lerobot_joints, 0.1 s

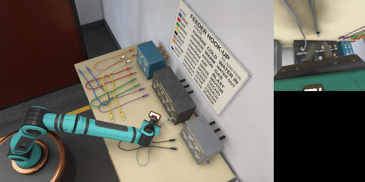R joints 41 25 84 55 61 -92, 840 -464 72, 68 35 -64, -46 89 0, 26. Camera 374 -826 1352, 34 40 -85, 79 -62 3
{"j1.pos": 40.9, "j2.pos": 25.2, "j3.pos": 84.2, "j4.pos": 54.6, "j5.pos": 61.3, "j6.pos": -92.3, "grip.pos": 24}

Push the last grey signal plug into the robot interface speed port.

{"j1.pos": 38.4, "j2.pos": 26.6, "j3.pos": 84.3, "j4.pos": 55.5, "j5.pos": 56.9, "j6.pos": -91.0, "grip.pos": 24}
